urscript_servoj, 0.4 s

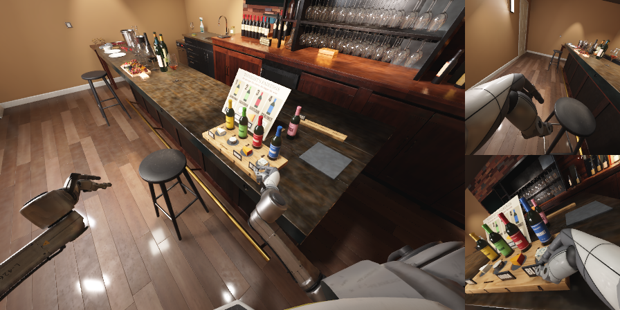R joints -7 12 -19 112 -47 -53 133, 581 -292 56, 87 23 -43, 27 -96 3, 0, tips 17 42 134, 18 57 135, 7 49 68, -11 46 61. L joints 21 56 -41 108 6 -51 125, 691 330 87, 51 -49 -70, -70 -72 -1, 29, tips 13 -19 134, 17 -83 136, 7 -47 80, -11 -44 72. Torso joints 930. Base. Head -18 44. Camera 132 -25 633, 68 -23 -69, -31 -95 0
servoj([-0.1243, 0.2166, -0.3328, 1.9502, -0.8136, -0.9314, 2.3150]) # right
rq_move(255) # right
set_thumb([0.017, 0.042, 0.134]) # right
set_index([0.018, 0.057, 0.135]) # right
set_middle([0.007, 0.049, 0.068]) # right
set_ring([-0.011, 0.046, 0.061]) # right
servoj([0.3641, 0.9821, -0.7116, 1.8841, 0.0974, -0.8899, 2.1891]) # left
rq_move(183) # left
set_thumb([0.013, -0.019, 0.134]) # left
set_index([0.017, -0.083, 0.136]) # left
set_middle([0.007, -0.047, 0.080]) # left
set_ring([-0.011, -0.044, 0.072]) # left
set_torso([0.930])
set_base([0.000, 0.000, 0.0000])
set_head([-0.3204, 0.7629])

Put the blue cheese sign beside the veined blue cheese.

servoj([-0.1255, 0.2139, -0.3309, 1.9392, -0.8198, -0.9220, 2.3232]) # right
set_thumb([0.017, 0.041, 0.134]) # right
set_index([0.018, 0.058, 0.134]) # right
servoj([0.3648, 0.9816, -0.7120, 1.8828, 0.0979, -0.8896, 2.1887]) # left
rq_move(182) # left
set_base([0.000, 0.000, 0.0002])
